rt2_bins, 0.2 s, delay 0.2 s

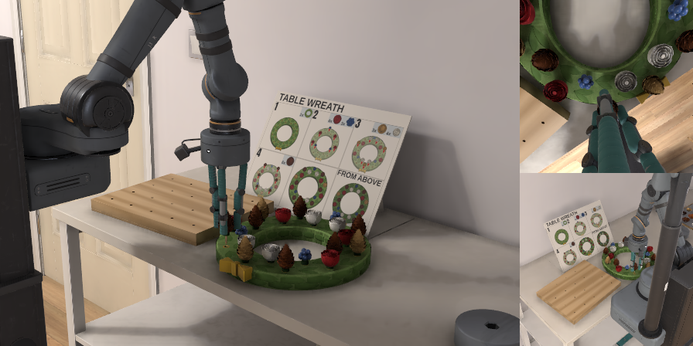R 336 -207 83, 0 0 -100, 9 -100 0, 32. Camera -645 -1271 649, 68 67 -30, 70 -71 1

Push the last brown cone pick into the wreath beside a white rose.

0 128 128 120 128 128 128 203
